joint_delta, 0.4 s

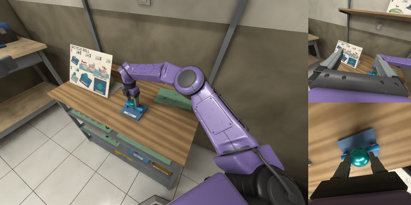R joints 108 10 46 52 106 86 66, 647 -139 88, 0 0 -100, -89 -46 0, 57. L joints 151 79 63 128 -96 -36 -131, 517 200 482, 87 -49 -7, -49 -87 -3, 94. Torso joints 694. Base. Head -25 46. Camera 123 -34 612, 63 -30 -72, -43 -90 0

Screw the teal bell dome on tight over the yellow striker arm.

R500498498498503500564498 B500500500
